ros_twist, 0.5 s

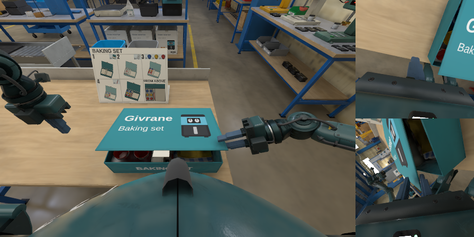R 333 -148 172, 2 89 -45, -29 -43 -86, 27. L 358 358 213, 0 -1 -100, 1 -100 1, 0. Base. Head 0 49. Camera 107 0 549, 66 0 -75, 0 -100 0

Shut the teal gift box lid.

right_twist: {linear: {x: -0.003, y: 0.000, z: -0.016}, angular: {x: -0.01, y: -0.04, z: 0.00}}
right_gripper: {position: 0.027}
left_twist: {linear: {x: 0.000, y: 0.000, z: 0.000}, angular: {x: 0.00, y: 0.00, z: 0.00}}
left_gripper: {position: 0.000}
cmd_vel: {linear: {x: 0.000, y: 0.000}, angular: {z: 0.000}}
head: {pan: 0.00, tilt: 0.00}
